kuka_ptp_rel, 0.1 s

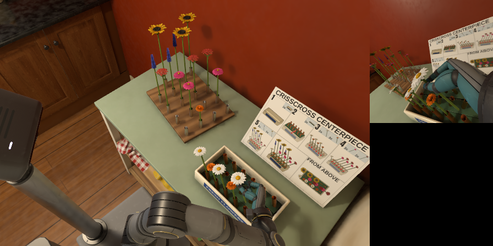R joints 50 15 0 114 69 87 -55, 399 -98 215, -1 92 -38, 100 1 1, 0, tips 12 30 105, 14 44 106, 5 36 58. Torso joints 540. Base. Camera 47 -222 1017, 38 44 -81, 75 -66 -1

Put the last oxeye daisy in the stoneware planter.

PTP_REL {A1 -0.18, A2 -0.20, A3 -0.09, A4 0.13, A5 -0.26, A6 -0.74, A7 0.76}
